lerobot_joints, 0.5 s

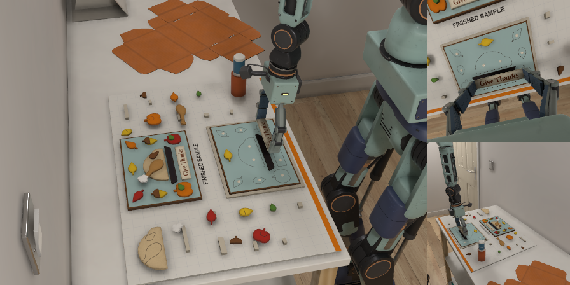R joints 6 35 4 140 43 -3 -45, 366 -11 66, 13 0 -99, -1 -100 0, 119. Torso joints 440. Base. Camera 711 1060 1018, -14 -74 -66, -98 20 -1
{"j1.pos": 6.1, "j2.pos": 35.2, "j3.pos": 4.3, "j4.pos": 139.9, "j5.pos": 43.0, "j6.pos": -3.3, "j7.pos": -45.4, "grip.pos": 86, "t1.pos": 439.8, "forward.pos": 0.0, "left.pos": 0.0, "turn_left.pos": 0.0}

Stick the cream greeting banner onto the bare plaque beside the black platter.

{"j1.pos": 11.3, "j2.pos": 38.9, "j3.pos": 12.3, "j4.pos": 143.0, "j5.pos": 41.8, "j6.pos": -11.1, "j7.pos": -43.3, "grip.pos": 81, "t1.pos": 439.0, "forward.pos": 0.0, "left.pos": -0.1, "turn_left.pos": 0.0}
